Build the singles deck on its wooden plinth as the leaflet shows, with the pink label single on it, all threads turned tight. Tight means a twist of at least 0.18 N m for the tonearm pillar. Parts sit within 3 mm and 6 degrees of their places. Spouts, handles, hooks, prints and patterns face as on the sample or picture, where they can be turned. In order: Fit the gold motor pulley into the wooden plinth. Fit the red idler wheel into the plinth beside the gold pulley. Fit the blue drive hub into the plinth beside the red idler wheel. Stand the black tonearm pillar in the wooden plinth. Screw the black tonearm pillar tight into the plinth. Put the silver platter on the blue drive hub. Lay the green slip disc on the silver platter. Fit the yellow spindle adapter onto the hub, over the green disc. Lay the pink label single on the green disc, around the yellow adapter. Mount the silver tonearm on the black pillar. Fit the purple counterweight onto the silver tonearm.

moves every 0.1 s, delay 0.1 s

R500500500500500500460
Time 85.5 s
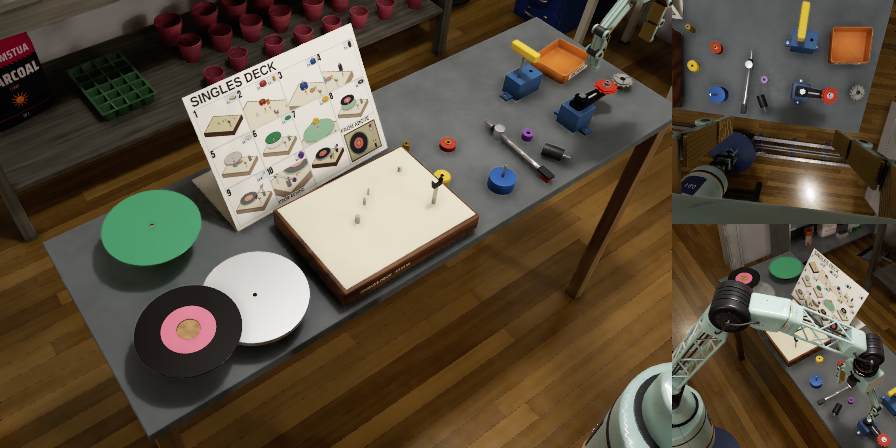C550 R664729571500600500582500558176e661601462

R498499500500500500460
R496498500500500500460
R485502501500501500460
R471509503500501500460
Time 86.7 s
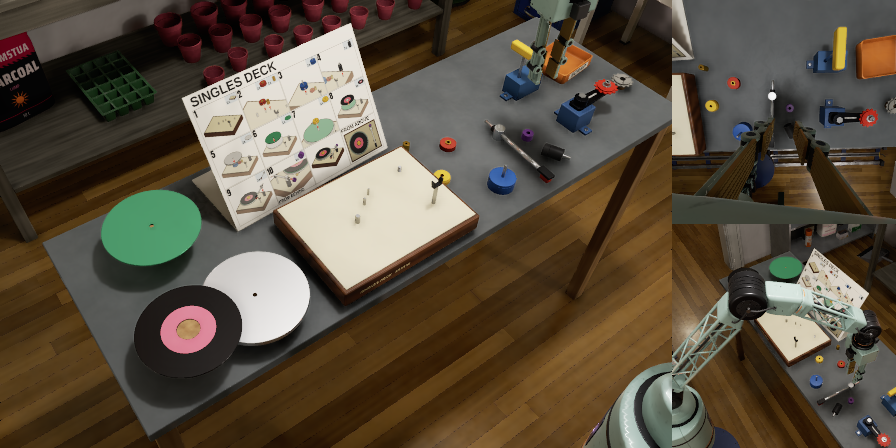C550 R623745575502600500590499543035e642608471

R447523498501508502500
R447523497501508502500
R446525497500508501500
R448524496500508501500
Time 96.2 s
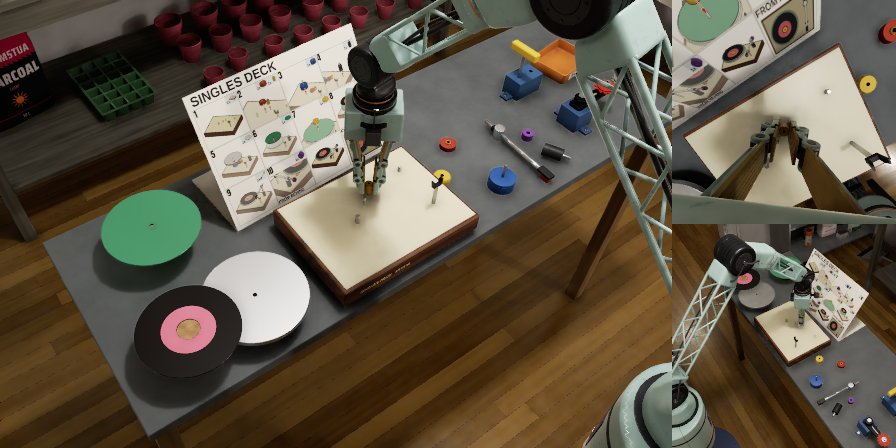C550 R521778514500600500600500496018e583616451

hold
hold
hold
hold
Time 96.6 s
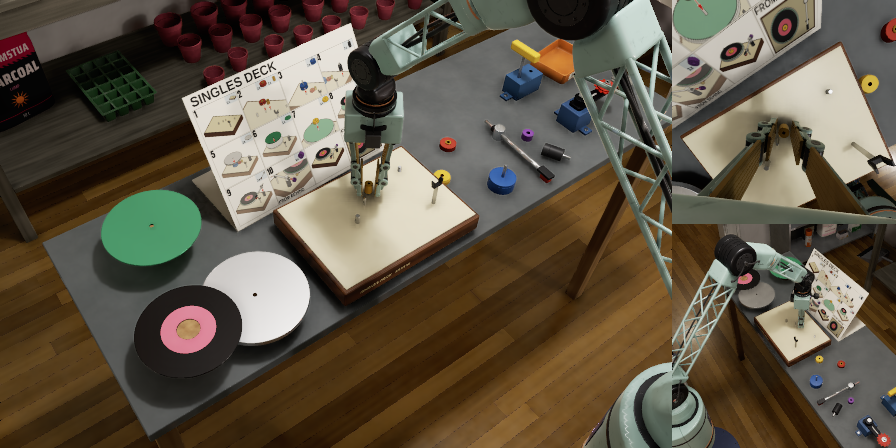C550 R521780514500600500600500496028e582616451

hold
R500493500
R500486499
R501480499
R500482500
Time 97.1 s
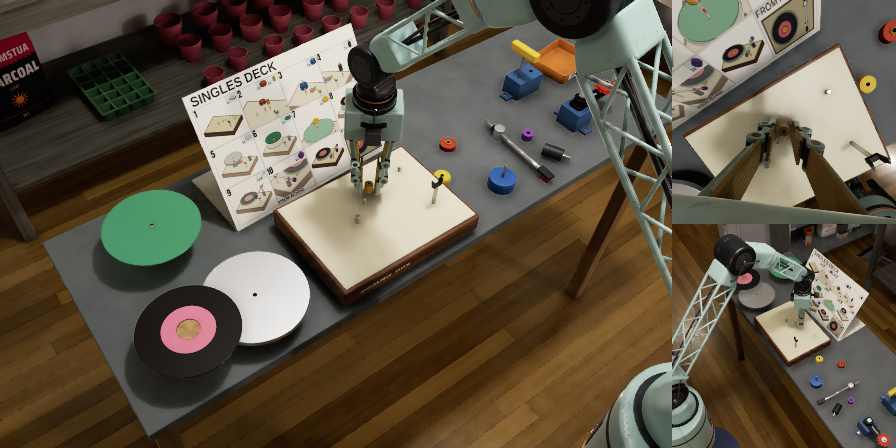C550 R521777514500600500600500496028e583615450

R500489500
hold
hold
R500501500500500500472
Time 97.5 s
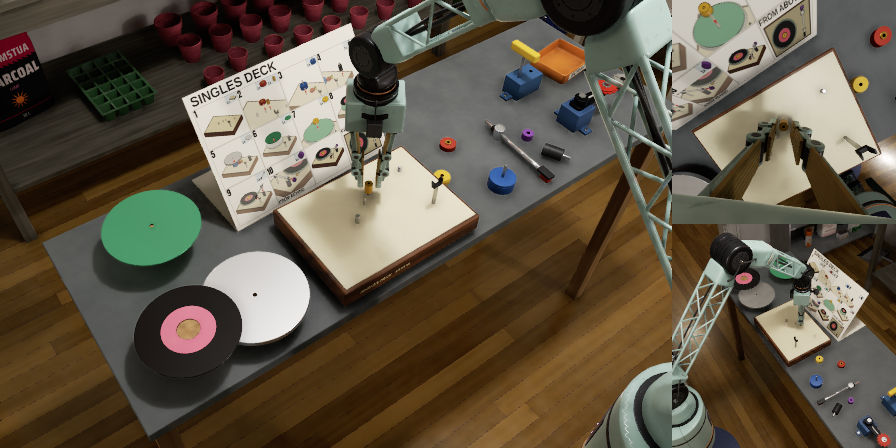C550 R521772514500600500600500496028e585613448

hold
R500500500
hold
hold
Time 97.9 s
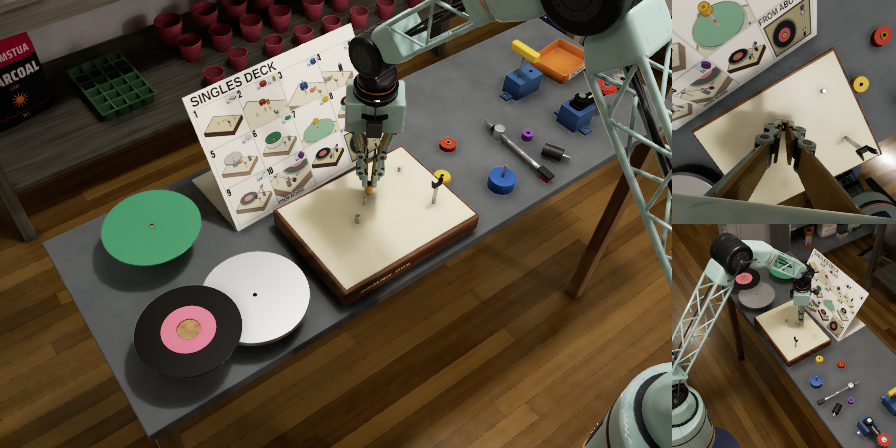C550 R521772514500600500600500496001e585613448

hold
R500501500
R500505500
R500511500
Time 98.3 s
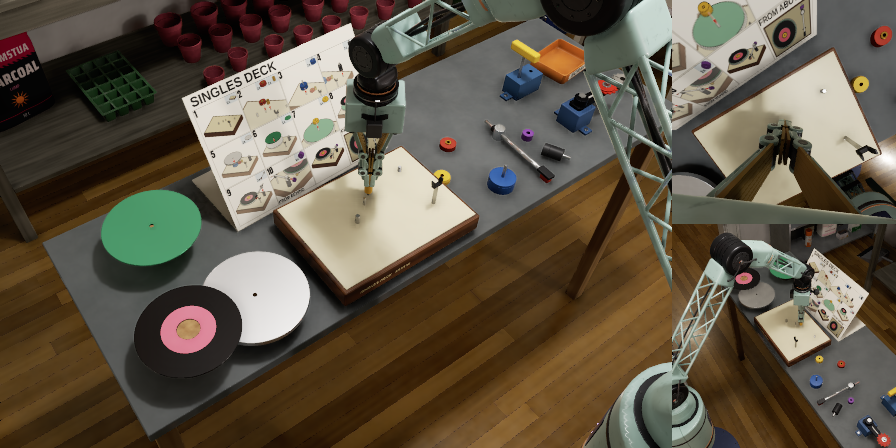C550 R521772514500600500600500496000e585613448

R500515500
R500519500
R500523500
R500521500
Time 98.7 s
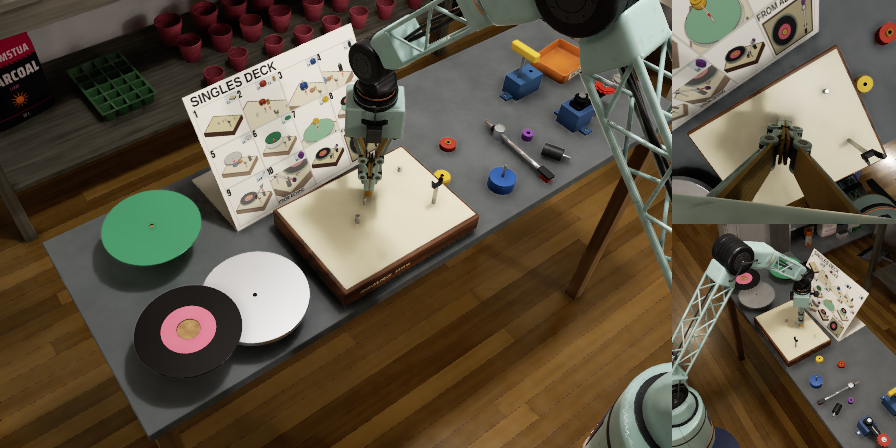C550 R521776514500600500600500496000e584614450

R500502500
hold
hold
hold
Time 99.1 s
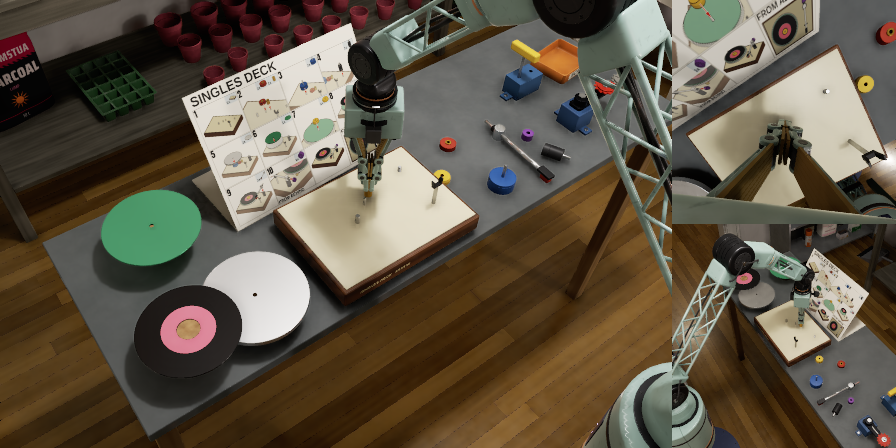C550 R521776514500600500600500496000e583615450

hold
R501494501
R505486505
R516481517
R527482529
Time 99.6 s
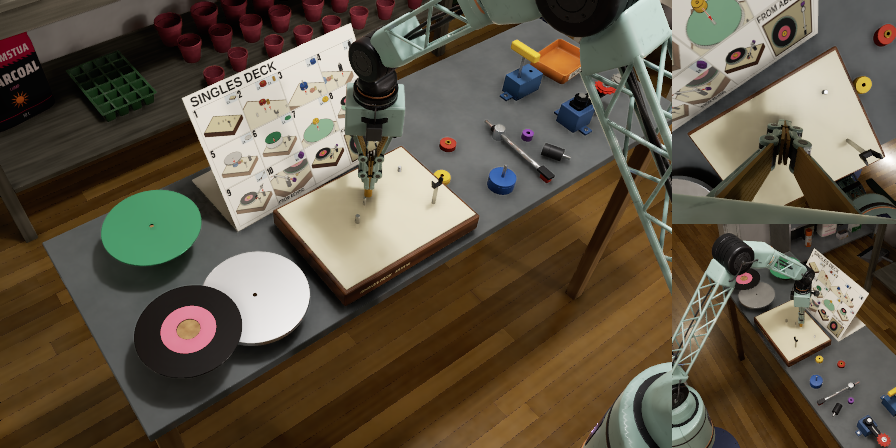C550 R522774515500600500600500496000e585614449

R535489539
R538496541
R539504542
R538509543
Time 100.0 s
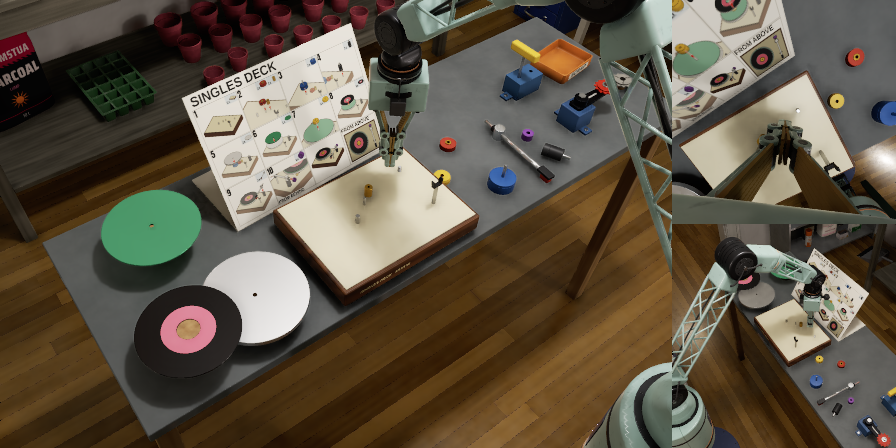C550 R535769529499600500600501496000e594612455

R538512542
R538516542501500499540
R538517541501500499540
R538519541502500499540
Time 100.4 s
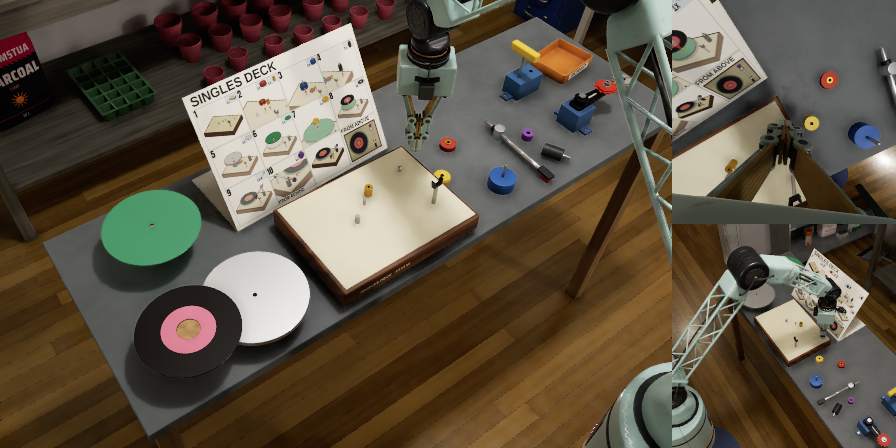C550 R552773545499600499600501496000e601617466

R537521541502500499540
R536521540502500499539
R532522535
R526520529
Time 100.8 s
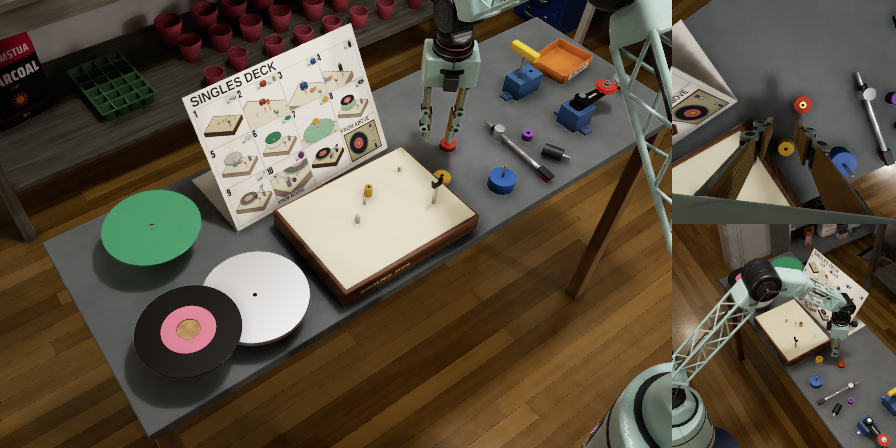C550 R568781562500600499600500496049e608624478

R517515519
R508510510
R502505503
R500502500
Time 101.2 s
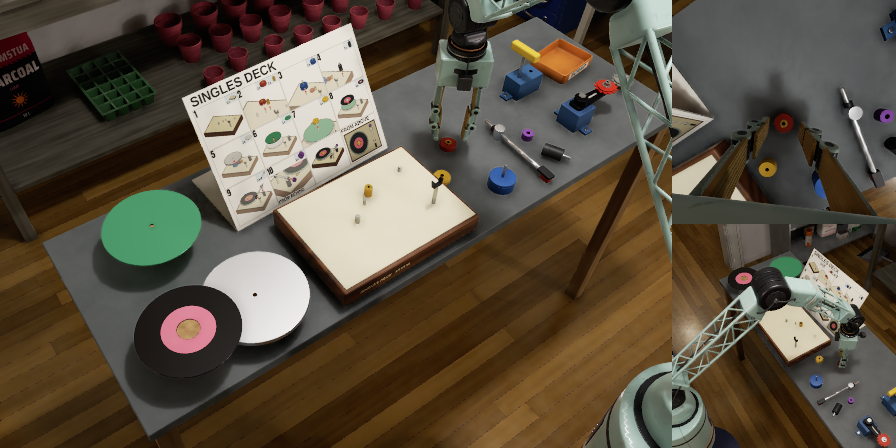C550 R576788570500600499600500496059e612630486

R500500499501500500500
hold
hold
hold
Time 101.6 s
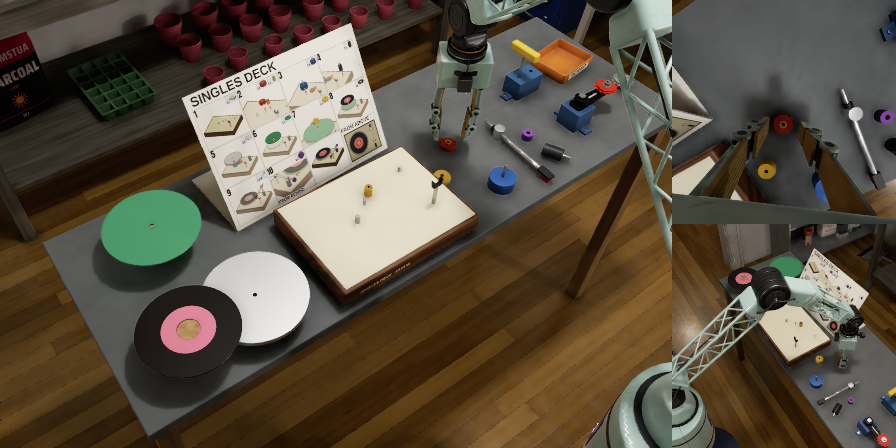C550 R576788570500600500600500496059e611629485

hold
R499506500
R499511501
R499517501
R500517500
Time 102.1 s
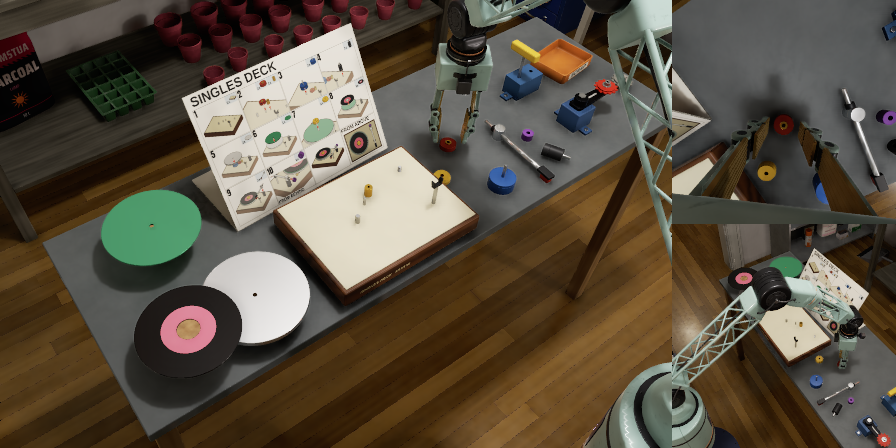C550 R576790570500600500600500496059e611630486

R500514500
R500509500500500500500
R500503500
R500501500
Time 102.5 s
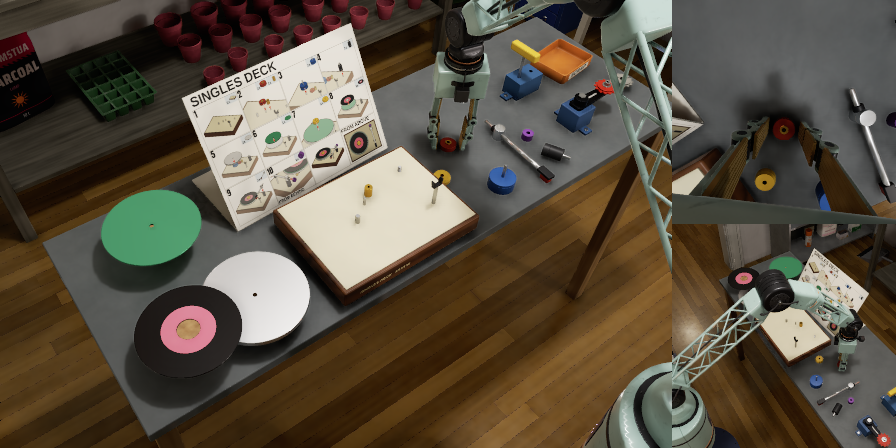C550 R576796570500600500600500496059e610634489

R500500500500500500478
hold
hold
hold
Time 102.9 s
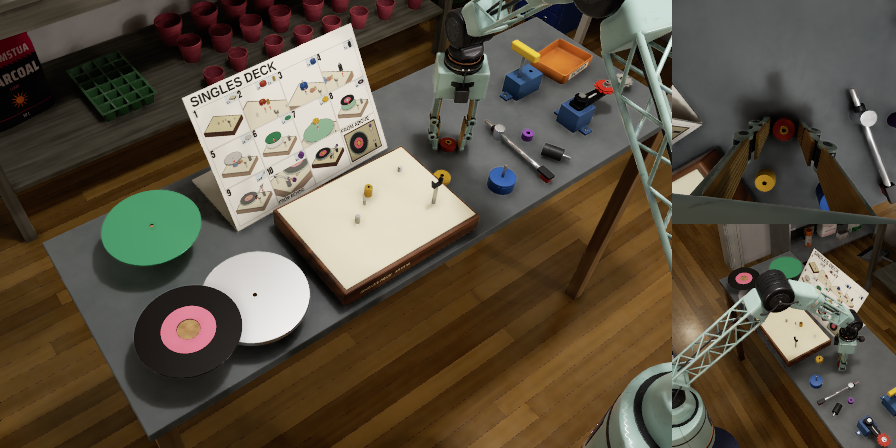C550 R576796570500600500600500496049e610634489

hold
hold
R500500500500500500495
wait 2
R499493499
R496485496
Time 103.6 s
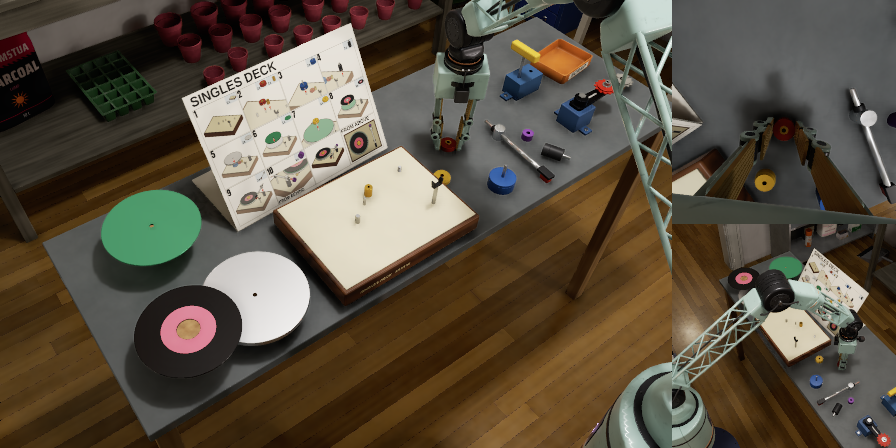C550 R576796570500600500600500496041e610634489

R488475486
R480471476
R474469467
R470470463
